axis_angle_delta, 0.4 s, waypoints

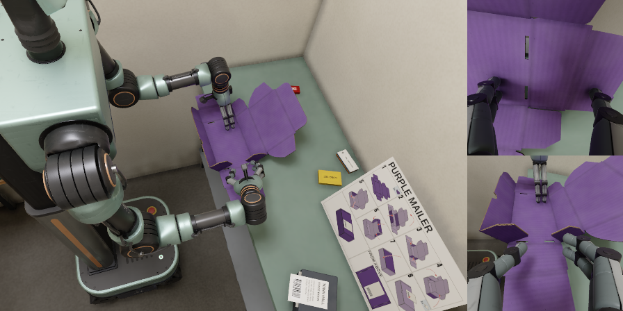R 486 -76 81, 20 80 -57, 97 -7 24, 53, tips 0 -36 146, 12 34 147, -12 34 147. L 502 218 17, 13 0 -99, -9 100 -1, 126, tips 0 76 145, 12 -74 147, -12 -74 147. Base. Camera 192 -572 1136, 23 45 -86, 95 -29 10

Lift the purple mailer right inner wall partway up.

right position: -3.8 -4.1 0.0; rotation: 0.07 -0.79 -0.61 26.3; thumb: 0.0 0.0 0.0; index: 0.0 0.0 0.0; middle: 0.0 0.1 -0.1
left position: -1.1 0.1 -2.3; rotation: 0.59 0.78 -0.21 1.9; gripper: 11.8; thumb: 0.0 -2.0 0.6; index: 0.0 3.6 0.7
base: 0.0 0.0 0.0
